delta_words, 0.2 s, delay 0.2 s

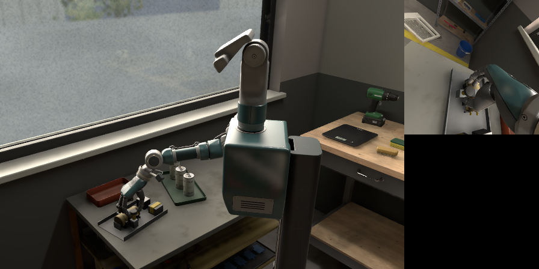R -262 898 1320, 1 100 1, -87 2 -49, 36, tips 15 21 124, 24 72 125, 6 72 125, -10 40 63, -22 39 58. Base. Camera 1800, 0 39 92, 100 -1 0

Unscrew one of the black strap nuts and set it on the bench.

R near 1 tipaway 1 cw 46 tipleft 1 close 1t500501500i500500500m500500500r500500503l500500502 B500500500
